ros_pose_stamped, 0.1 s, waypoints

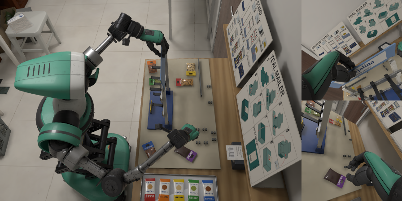R 626 -136 971, 0 1 -100, 53 85 1, 13, tips 15 33 124, 23 61 125, 6 61 125, -10 41 66, -21 39 59. L 516 147 1246, 28 -7 -96, -96 3 -28, 0, tips 15 -41 124, 23 -55 125, 5 -54 125, -10 -43 56, -22 -42 51. Base. Camera 570 -688 2079, -9 57 -82, 100 5 -7
right_pose: {position: {x: 0.6260, y: -0.1361, z: 0.9707}, orientation: {x: 0.277, y: 0.961, z: 0.004, w: 0.000}}
right_gripper: {position: 0.0129}
right_thumb: {thumb_x: 0.0152, thumb_y: 0.0329, thumb_z: 0.1241}
right_index: {index_x: 0.0235, index_y: 0.0608, index_z: 0.1252}
right_middle: {middle_x: 0.0060, middle_y: 0.0607, middle_z: 0.1253}
right_ring: {ring_x: -0.0102, ring_y: 0.0407, ring_z: 0.0662}
right_little: {little_x: -0.0212, little_y: 0.0393, little_z: 0.0592}
left_pose: {position: {x: 0.5163, y: 0.1474, z: 1.2463}, orientation: {x: -0.687, y: 0.712, z: -0.124, w: 0.078}}
left_gripper: {position: 0.0000}
left_thumb: {thumb_x: 0.0148, thumb_y: -0.0406, thumb_z: 0.1242}
left_index: {index_x: 0.0229, index_y: -0.0546, index_z: 0.1254}
left_middle: {middle_x: 0.0055, middle_y: -0.0543, middle_z: 0.1250}
left_ring: {ring_x: -0.0103, ring_y: -0.0432, ring_z: 0.0560}
left_little: {little_x: -0.0219, little_y: -0.0416, little_z: 0.0509}
base: {forward: 0.0000, left: 0.0000, turn_left: 0.000}

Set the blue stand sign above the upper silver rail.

right_pose: {position: {x: 0.6255, y: -0.1359, z: 0.9697}, orientation: {x: 0.277, y: 0.961, z: 0.003, w: -0.001}}
right_gripper: {position: 0.0130}
right_thumb: {thumb_x: 0.0153, thumb_y: 0.0333, thumb_z: 0.1242}
right_index: {index_x: 0.0235, index_y: 0.0592, index_z: 0.1253}
right_middle: {middle_x: 0.0060, middle_y: 0.0608, middle_z: 0.1253}
right_ring: {ring_x: -0.0103, ring_y: 0.0407, ring_z: 0.0648}
right_little: {little_x: -0.0215, little_y: 0.0393, little_z: 0.0584}
left_pose: {position: {x: 0.5136, y: 0.1468, z: 1.2465}, orientation: {x: -0.681, y: 0.715, z: -0.138, w: 0.076}}
left_thumb: {thumb_x: 0.0171, thumb_y: -0.0576, thumb_z: 0.1174}
left_index: {index_x: 0.0211, index_y: -0.0447, index_z: 0.1214}
left_middle: {middle_x: 0.0055, middle_y: -0.0458, middle_z: 0.1211}
left_ring: {ring_x: -0.0104, ring_y: -0.0435, ring_z: 0.0559}
left_little: {little_x: -0.0213, little_y: -0.0411, little_z: 0.0518}
base: {forward: 0.0001, left: -0.0001, turn_left: 0.000}
